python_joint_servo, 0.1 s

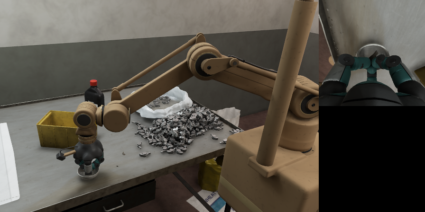R joints -63 72 126 0 90 83, 355 642 36, 0 0 -100, 94 -34 0, 5, tips 0 -15 108, 10 6 110, -12 7 110. Torso joints 122. Camera -459 860 680, 77 -47 -42, -50 -86 5
arm.servo_j([-1.102, 1.263, 2.195, -0.001, 1.571, 1.449])
arm.gripper.move(0.005)
arm.move_thumb(0.000, -0.015, 0.108)
arm.move_index(0.010, 0.006, 0.110)
arm.move_middle(-0.012, 0.007, 0.110)
torso.move(0.122)

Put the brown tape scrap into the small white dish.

arm.servo_j([-1.100, 1.252, 2.188, -0.001, 1.571, 1.447])
arm.gripper.move(0.009)
arm.move_thumb(0.000, -0.016, 0.108)
arm.move_index(0.011, 0.007, 0.111)
arm.move_middle(-0.013, 0.008, 0.112)
